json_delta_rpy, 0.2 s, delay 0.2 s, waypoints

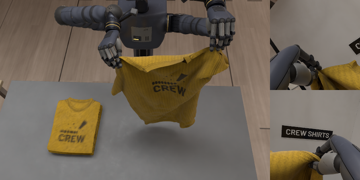R 582 -64 1449, 70 32 -64, 71 -40 58, 0, tips 16 38 125, 23 49 125, 8 48 126, -12 47 122, -28 49 109. L 595 261 1580, 75 4 -66, -66 -2 -75, 0, tips 12 -43 123, 24 -52 126, 4 -56 125, -12 -49 122, -28 -50 109. Base. Camera 1087 54 2179, -48 -6 -88, -5 100 -4

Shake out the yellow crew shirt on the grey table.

{"right": {"position": {"x": 0.9, "y": -5.3, "z": 25.4}, "rotation": {"roll": -4.5, "pitch": -0.8, "yaw": 1.1}, "thumb": {"thumb_x": 3.5, "thumb_y": 35.1, "thumb_z": -17.4}, "index": {"index_x": -4.2, "index_y": -19.3, "index_z": -8.9}, "middle": {"middle_x": -2.9, "middle_y": -9.4, "middle_z": -5.7}, "little": {"little_x": 0.4, "little_y": 0.6, "little_z": 0.0}}, "left": {"position": {"x": -6.6, "y": 9.6, "z": -6.7}, "rotation": {"roll": -0.3, "pitch": 1.2, "yaw": -2.0}, "thumb": {"thumb_x": 6.9, "thumb_y": -26.5, "thumb_z": -13.3}, "index": {"index_x": -4.3, "index_y": 17.5, "index_z": -8.1}, "middle": {"middle_x": 0.4, "middle_y": 6.9, "middle_z": -2.9}, "ring": {"ring_x": -0.5, "ring_y": -0.5, "ring_z": -0.5}, "little": {"little_x": 0.1, "little_y": 0.0, "little_z": 0.0}}}
